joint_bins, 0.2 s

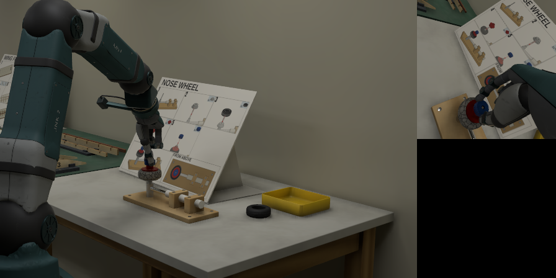R joints -34 14 101 28 0, 520 331 956, 0 0 -100, 83 56 0, 4, tips 3 33 124, 26 58 125, 7 45 70. Torso joints 477. Base. Camera -364 -1057 1314, 60 78 -18, 80 -61 2

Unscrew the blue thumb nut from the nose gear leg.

128 128 128 128 128 3 119 113 132 136 142 133 128 128 128 128 128 128 128
